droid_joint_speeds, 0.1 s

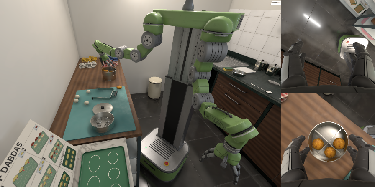R joints 83 40 33 25 114 122 -43, 54 -791 157, -40 -4 -92, -8 100 0, 117, tips 19 -69 147, 18 63 147, -18 63 147, -18 -63 147. L joints 44 -20 57 76 60 -148 106, 343 452 84, 0 0 -100, 0 -100 0, 126, tips 18 74 147, 18 -74 147, -18 -74 147, -18 74 147. Torso joints 717. Base. Camera 859 406 708, -63 -56 -54, -68 73 3

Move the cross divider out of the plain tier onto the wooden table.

[-0.03, 0.07, -0.07, -0.05, -0.08, -0.03, 0.03, 0.20, 0.000, 0.036, 0.001, 0.000, -0.034, 0.000, 0.000, -0.040, -0.001, 0.000, 0.028, -0.001, 0.00, -0.01, 0.00, 0.00, 0.00, 0.00, 0.00, 0.00, 0.000, 0.000, 0.000, 0.000, 0.000, 0.000, 0.000, 0.000, 0.000, 0.000, 0.000, 0.000, 0.000, 0.000, 0.000, 0.00]
